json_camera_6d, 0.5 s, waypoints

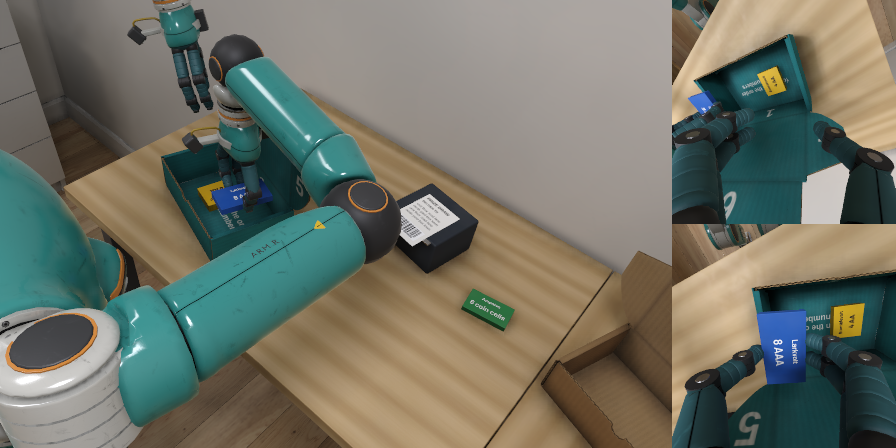R -154 -53 942, -9 70 71, -46 -66 59, 43, tips 0 -30 145, 12 30 146, -12 30 147. L -231 -228 998, 16 78 61, -13 -59 79, 65, tips 0 42 145, 12 -40 147, -12 -40 147. Base. Camera 768, 8 -70 -71
{"right": {"position": [-0.154, -0.053, 0.942], "rotation": [-0.881, 0.274, -0.385, -0.464, -0.660, 0.592], "gripper": 0.043, "thumb": [0.000, -0.030, 0.145], "index": [0.012, 0.030, 0.146], "middle": [-0.012, 0.030, 0.147]}, "left": {"position": [-0.231, -0.228, 0.998], "rotation": [-0.979, 0.203, -0.003, -0.125, -0.594, 0.795], "gripper": 0.065, "thumb": [0.000, 0.042, 0.145], "index": [0.012, -0.040, 0.147], "middle": [-0.012, -0.040, 0.147]}, "base": [0.000, 0.000, 0.000]}

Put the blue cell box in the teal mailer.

{"right": {"position": [-0.182, -0.042, 1.010], "rotation": [-0.861, 0.308, -0.404, -0.501, -0.649, 0.572], "gripper": 0.028, "thumb": [0.000, -0.014, 0.141], "index": [0.012, 0.016, 0.143], "middle": [-0.012, 0.017, 0.144]}, "left": {"position": [-0.205, -0.285, 1.008], "rotation": [-0.964, 0.147, 0.220, 0.105, -0.551, 0.828], "gripper": 0.066, "thumb": [0.000, 0.042, 0.145], "index": [0.012, -0.041, 0.147], "middle": [-0.012, -0.041, 0.147]}, "base": [0.000, 0.000, 0.000]}
